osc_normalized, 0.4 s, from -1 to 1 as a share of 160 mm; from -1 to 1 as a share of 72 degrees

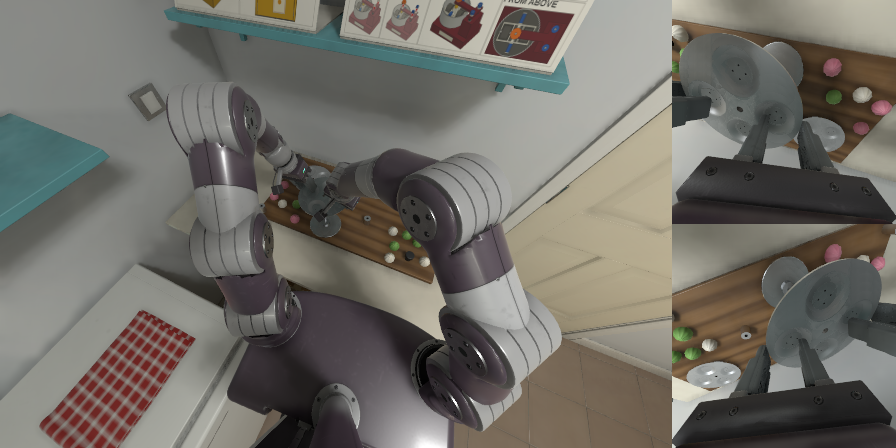R 439 140 210, 44 14 -89, 18 96 24, 41. L 468 271 203, 26 -26 -93, 17 96 -22, 41. Base. Head 18 57. Camera 9 23 768, 51 16 -84, 30 -95 0

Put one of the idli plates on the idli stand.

[0.002, 0.003, -0.010, 0.026, 0.004, 0.002, 0.17, 0.001, 0.002, 0.021, 0.023, 0.002, 0.001, 0.15, 0.000, 0.000, 0.000, 0.000, 0.000]
